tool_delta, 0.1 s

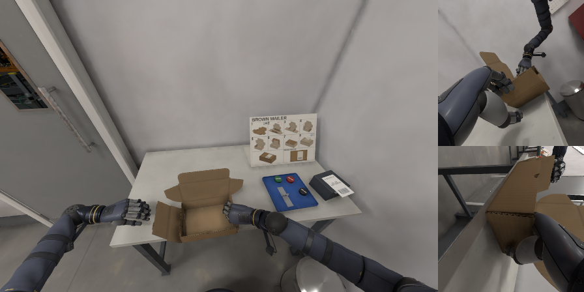R 63 649 327, -14 67 72, -99 -5 -15, 5, tips 13 41 123, 21 61 124, 4 62 124, -13 62 121, -27 62 109. L -298 584 254, 70 71 9, -71 70 -8, 44, tips 15 -17 124, 21 -76 125, 4 -76 125, -12 -77 122, -27 -79 109. Base. Camera 1456, 0 64 77, 100 0 0

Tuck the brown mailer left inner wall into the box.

R502499504500499500495t503514495i500495498m500498500r500498499l500498500 L499494524504500500500t500500500i500500500r500500500l499500500 B500500500
